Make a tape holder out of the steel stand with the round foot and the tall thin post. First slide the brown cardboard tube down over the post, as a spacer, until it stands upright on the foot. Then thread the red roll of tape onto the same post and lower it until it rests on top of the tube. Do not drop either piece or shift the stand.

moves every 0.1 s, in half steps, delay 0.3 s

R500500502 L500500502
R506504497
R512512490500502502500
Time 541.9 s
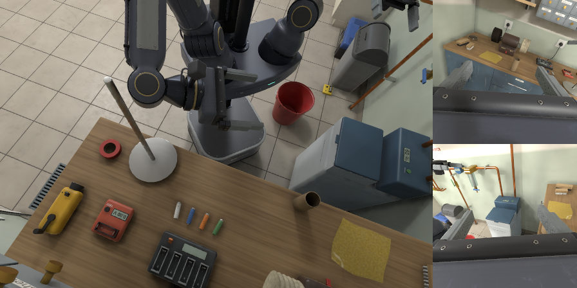C567 R532603320598521505504505400110e475559389 L634603387485515402402482512110e579562478

R526526473501506506500
R539542458500510512500
R553556446501514516500
R560566437501518518500
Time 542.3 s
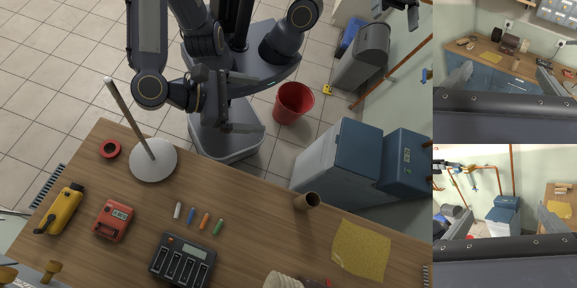C567 R534605318598522504503505400110e474559388 L634603387485515402402482512110e579562478

R563570432502522520500
R561570432502522524500
R561570432500522524500
R561570432500524524500
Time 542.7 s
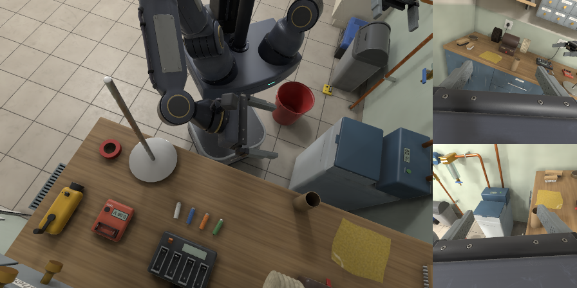C567 R545617306594533494492506401110e475561379 L634603387485515402402482512110e579562478

R559576435502524524500
R558580439502524524500
R554582450500520520500
R546576463499518516500
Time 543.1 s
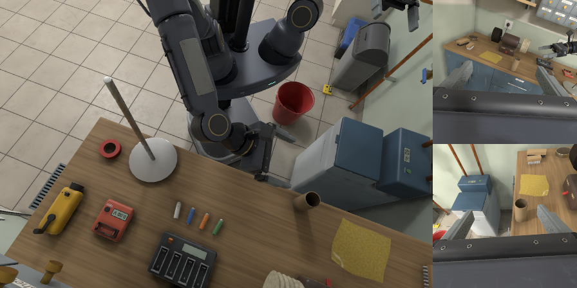C567 R557630294587546482478505403110e479565367 L634603387485515402402482512110e579562478

R532562476500514512500
R522544486499508508500
R511524494499504504500 L498498502
R504508499500502502500
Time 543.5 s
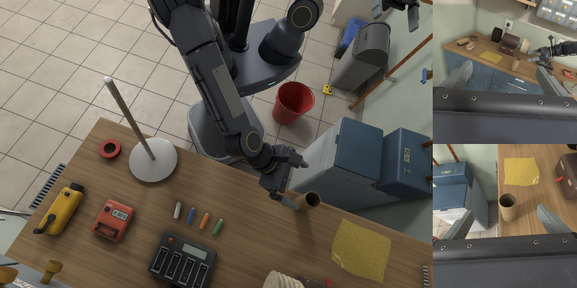C567 R569649283575559471463501407110e488570355 L634603387485515402402482512110e579562478

hold
hold
hold
hold
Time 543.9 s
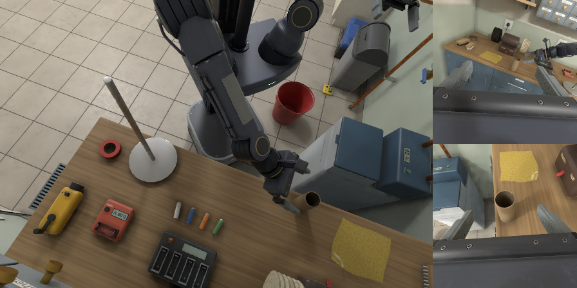C567 R572654281572562469460500408110e492572351 L634603387485515402402482512110e579562478

hold
R497498505
hold
hold
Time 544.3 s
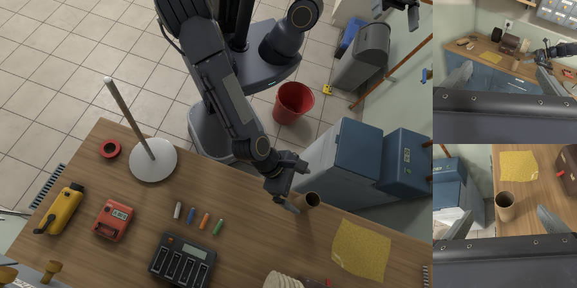C567 R572654281572562469460500408110e492572351 L634603387485515402402482512110e579562478

hold
R506506499500500500485
R513516496500500500471
R527534489
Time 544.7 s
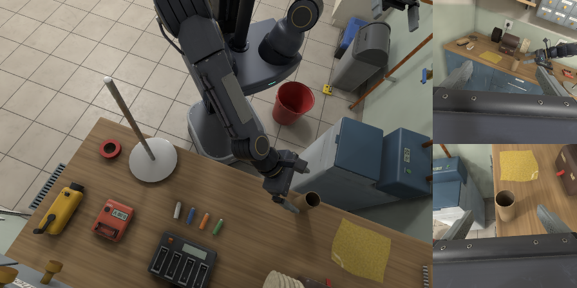C567 R571654281572562469460500408110e492572351 L634603387485515402402482512110e579562478

R538546483498500500460
R544554482498500500470
R546558482
R538548485
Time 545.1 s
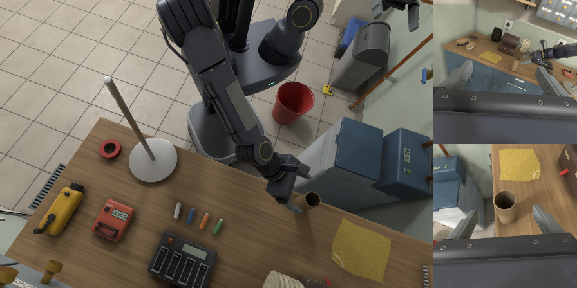C567 R575659280572562469460500408089e493574348 L634603387485515402402482512110e579562478

R528536489
R519524493
R513518496
R508510499
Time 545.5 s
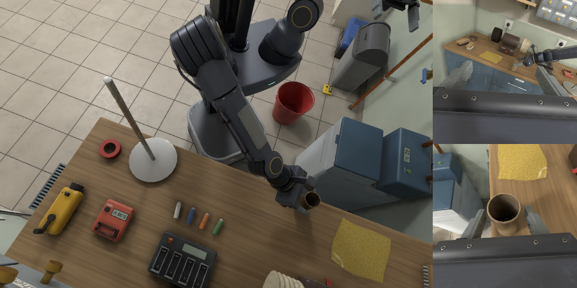C567 R584670276572562469460500408066e499584338 L634603387485515402402482512110e579562478

hold
hold
R498498502500500500475
hold
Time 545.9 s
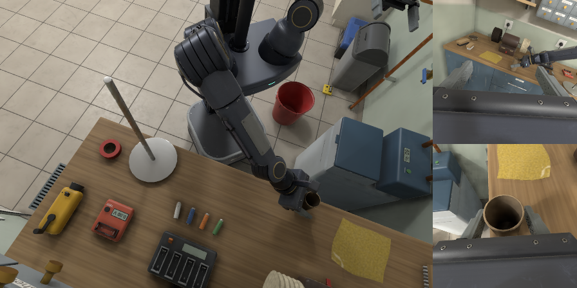C567 R587674274572562468460500408066e501588335 L634603387485515402402482512110e579562478

hold
hold
hold
hold
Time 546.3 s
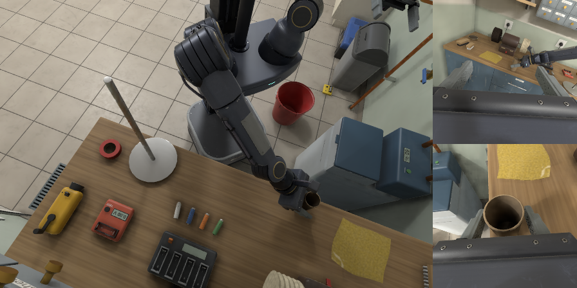C567 R587674275572562468460500408066e501588335 L634603387485515402402482512110e579562478

hold
hold
R500484500500502500496
R498468500
